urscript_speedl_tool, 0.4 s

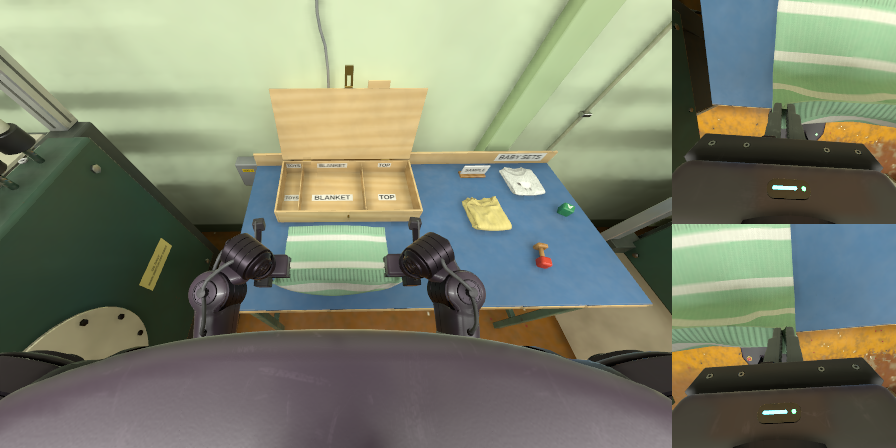R 169 579 218, 0 98 22, 100 0 1, 6. L -163 579 215, 0 98 21, 100 0 1, 7. Base. Head 0 57. Camera 786, 0 84 54, 100 0 0

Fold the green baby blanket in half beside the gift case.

speedl(in_tool([0.077, 0.002, 0.007, 0.00, 0.02, 0.00]), a=5) # right
rq_move(238) # right
speedl(in_tool([0.077, 0.001, 0.007, 0.00, 0.03, 0.00]), a=5) # left
rq_move(238) # left
set_base([0.000, 0.000, 0.000])
set_head([0.00, 0.00])
